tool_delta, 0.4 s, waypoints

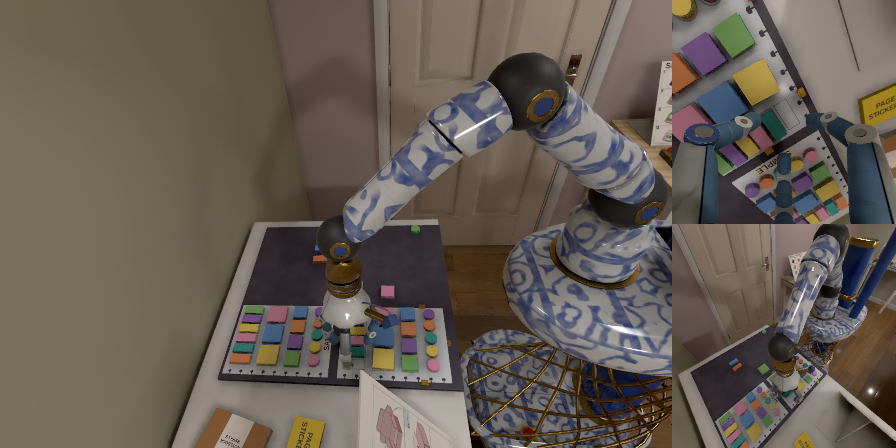R -45 668 375, -2 98 -19, -91 -10 -41, 58, tips 0 -38 146, 32 18 146, -32 19 146. Base. Camera 715, -7 68 73, 99 11 0

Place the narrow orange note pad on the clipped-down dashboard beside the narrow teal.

R343474465501505490501t500500500i501500500m500500500 B500500500
